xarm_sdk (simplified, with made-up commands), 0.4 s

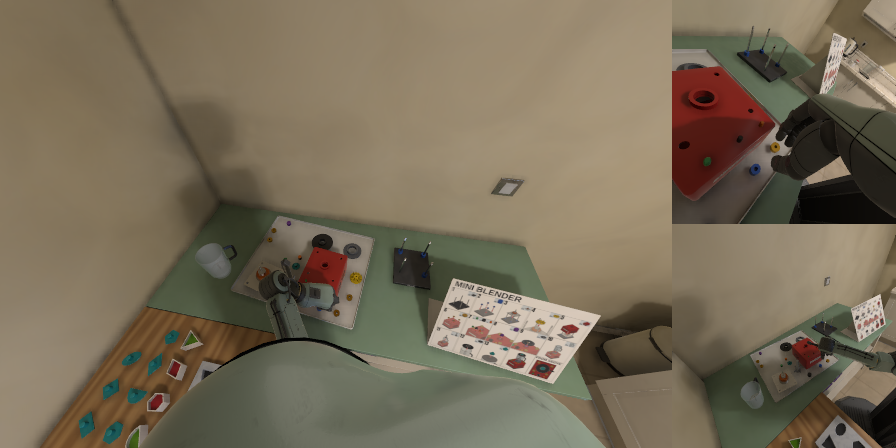R 417 -150 120, 9 -6 -99, -46 -89 1, 26, tips 19 34 149, 31 78 149, 8 79 150, -13 48 80. Base. Head -29 49. Camera 99 -37 953, 57 -31 -76, -48 -88 0
arm.set_servo_cartesian([416.8, -150.4, 120.3, 179.4, -5.8, -27.1])
arm.set_gripper_position(191)
arm.move_thumb(19.5, 33.8, 148.6)
arm.move_index(30.8, 78.4, 149.4)
arm.move_middle(8.3, 79.1, 149.7)
arm.move_ring(-13.4, 48.3, 79.5)
base.move(0.0, 0.0, 0.0)
head.move(-28.6, 49.3)

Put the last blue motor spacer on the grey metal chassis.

arm.set_servo_cartesian([435.3, -138.4, 64.4, 180.0, -6.2, -28.4])
arm.set_gripper_position(189)
arm.move_thumb(19.6, 33.6, 148.6)
arm.move_ring(-13.4, 48.3, 79.6)
